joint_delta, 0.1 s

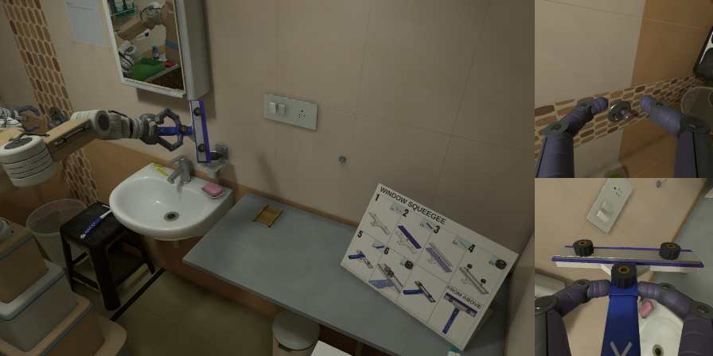R joints 68 119 -66 132 -30 -29 -99, 374 -604 471, 85 -36 -38, -52 -43 -74, 23, tips 0 -20 131, 0 20 131. L joints 45 50 -70 130 -12 -84 97, 466 253 282, 84 9 -53, -52 -13 -85, 35, tips 0 26 146, 0 -26 147. Torso joints 667. Base. Camera -526 -1339 1076, 74 36 -57, 44 -90 -1

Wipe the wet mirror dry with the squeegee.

R538522542515497578559485t500520487i500470479 L494499507501504499491499t500500500i500500500 T499 B500500500
